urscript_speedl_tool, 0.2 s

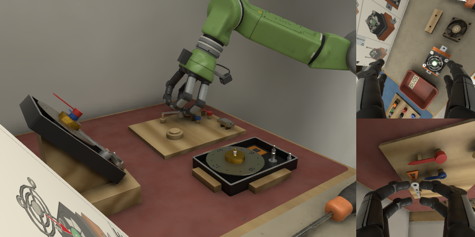R -14 243 661, -50 85 -19, 35 0 -94, 15, tips 19 -17 131, 18 14 131, -18 15 130, -18 -14 131. L 309 126 113, -39 90 -20, 47 38 79, 126, tips 18 74 147, 18 -74 147, -18 -74 147, -18 74 147. Camera 273, -1 37 93, 100 3 0

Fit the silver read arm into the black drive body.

speedl(in_tool([0.000, -0.001, 0.003, 0.00, 0.00, 0.00]), a=5) # right
rq_move(239) # right
set_thumb([0.000, 0.009, -0.002]) # right
set_index([0.000, -0.011, 0.000]) # right
set_middle([0.000, -0.016, 0.000]) # right
set_ring([0.000, 0.007, 0.000]) # right
speedl(in_tool([0.000, 0.000, 0.000, 0.00, 0.00, 0.00]), a=5) # left
rq_move(0) # left
set_thumb([0.000, 0.000, 0.000]) # left
set_index([0.000, 0.000, 0.000]) # left
set_middle([0.000, 0.000, 0.000]) # left
set_ring([0.000, 0.000, 0.000]) # left
